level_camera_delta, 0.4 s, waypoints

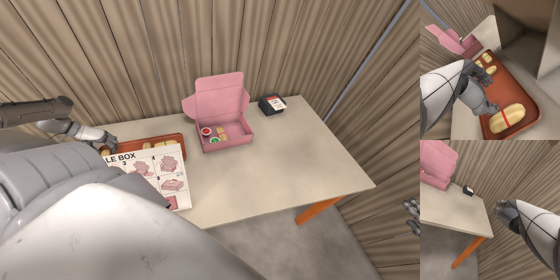R 514 540 80, 5 94 34, 15 -34 93, 36, tips 31 105 101, 29 152 109, 5 162 115, -19 157 105. L -476 697 483, 1 100 0, -98 1 -17, 52, tips 13 -17 134, 25 -85 135, 7 -85 136, -11 -86 132. Base. Head 39 52. Camera 1581, 0 79 62, 100 0 0

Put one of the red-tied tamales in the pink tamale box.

R500499500500500500501t500500499i500503496m500504495r500500501 L444507481499501501499t500500500i500500500m500501500r500501500 B500500500
